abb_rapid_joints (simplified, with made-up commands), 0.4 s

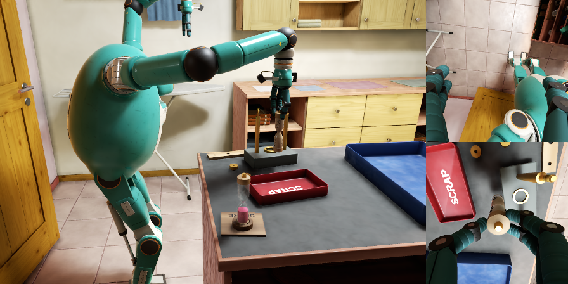R joints 92 74 -65 79 97 -100 -64, 524 -370 1065, 0 0 -100, -1 100 0, 23, tips 0 -20 145, 12 20 147, -12 20 146. L joints 17 138 25 96 -36 107 -62, 289 331 1297, 0 0 -100, 0 -100 0, 126, tips 0 75 145, 12 -74 147, -12 -74 147. Torso joints 475. Base. Camera 127 -1403 1355, 15 93 -34, 99 -16 -1
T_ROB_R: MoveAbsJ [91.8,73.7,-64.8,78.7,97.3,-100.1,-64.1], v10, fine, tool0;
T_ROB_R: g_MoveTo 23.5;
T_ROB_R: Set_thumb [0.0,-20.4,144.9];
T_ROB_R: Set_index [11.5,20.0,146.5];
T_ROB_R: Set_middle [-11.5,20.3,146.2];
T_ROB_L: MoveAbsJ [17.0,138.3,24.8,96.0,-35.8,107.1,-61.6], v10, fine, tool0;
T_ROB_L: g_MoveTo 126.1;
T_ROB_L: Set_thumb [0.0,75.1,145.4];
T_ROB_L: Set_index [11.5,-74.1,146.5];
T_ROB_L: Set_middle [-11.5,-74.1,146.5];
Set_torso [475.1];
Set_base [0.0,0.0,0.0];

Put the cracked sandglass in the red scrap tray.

T_ROB_R: MoveAbsJ [88.9,81.0,-65.8,73.2,97.8,-98.7,-60.8], v300, fine, tool0;
T_ROB_R: g_MoveTo 8.8;
T_ROB_R: Set_thumb [0.0,-11.0,141.8];
T_ROB_R: Set_index [11.5,11.5,143.5];
T_ROB_R: Set_middle [-11.5,12.8,144.2];
T_ROB_L: MoveAbsJ [17.3,138.3,24.8,96.0,-35.8,107.2,-61.5], v10, fine, tool0;
Set_base [0.0,0.1,0.0];
